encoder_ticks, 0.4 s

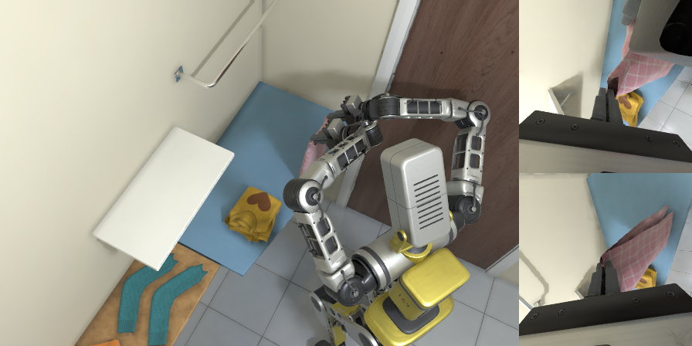R joints 119 44 -92 107 87 -59 -46, 517 -78 321, 64 42 -64, -59 -26 -76, 4. L joints 134 5 -101 92 86 -100 14, 472 25 332, 67 37 -64, -59 -26 -77, 2. Torso joints 326. Base. Camera -145 624 1554, 43 -27 -86, -53 -85 0
3405,2543,1003,3263,3041,1374,1519,4,3570,2108,895,3099,3028,910,2208,2,326,0,0,2048

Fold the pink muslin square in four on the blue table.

3404,2543,1003,3264,3040,1374,1519,6,3571,2108,894,3100,3027,910,2209,0,326,0,0,2048
